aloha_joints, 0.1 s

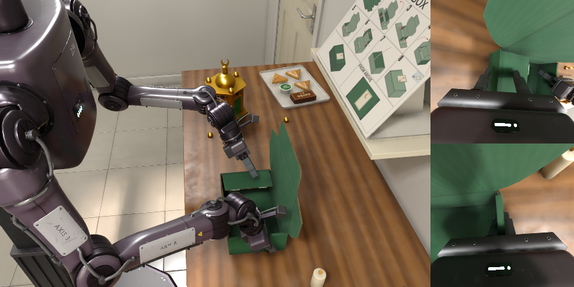R joints 13 11 -33 75 -2 -57 37, 554 -103 882, 45 0 -89, 0 -100 0, 9. L joints 7 19 -12 87 -48 -41 71, 536 135 945, 44 -39 -81, 1 -90 44, 50. Torso joints 933. Base. Camera 382 -662 1796, 4 74 -67, 100 -8 -4
[0.114, 0.330, -0.204, 1.520, -0.839, -0.720, 1.232, 0.46, 0.218, 0.192, -0.582, 1.313, -0.040, -0.997, 0.645, 0.08, 0.933, 0.000, 0.000, 0.000]

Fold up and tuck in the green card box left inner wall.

[0.133, 0.340, -0.315, 1.512, -0.671, -0.810, 1.145, 0.46, 0.218, 0.195, -0.609, 1.284, -0.017, -0.948, 0.644, 0.00, 0.932, 0.000, 0.000, 0.000]
